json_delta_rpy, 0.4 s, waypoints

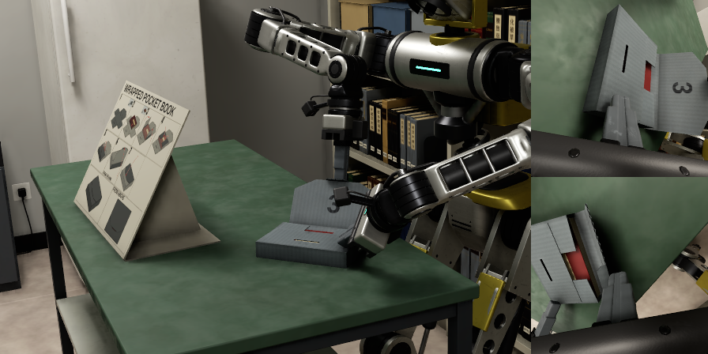R 371 30 101, 21 12 -97, -83 -51 -24, 0. L 486 196 46, 2 -81 -58, -71 -42 57, 0. Base. Camera 1334 1326 572, -50 -82 -28, -84 53 -5

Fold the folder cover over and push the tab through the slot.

{"right": {"position": {"x": 10.4, "y": 5.2, "z": 4.0}, "rotation": {"roll": 2.5, "pitch": -1.8, "yaw": 0.5}}, "left": {"position": {"x": -0.4, "y": 0.3, "z": -3.9}, "rotation": {"roll": 0.5, "pitch": 0.5, "yaw": -0.4}}, "base": {"forward": 0.1, "left": 0.0, "turn_left": 0.0}}
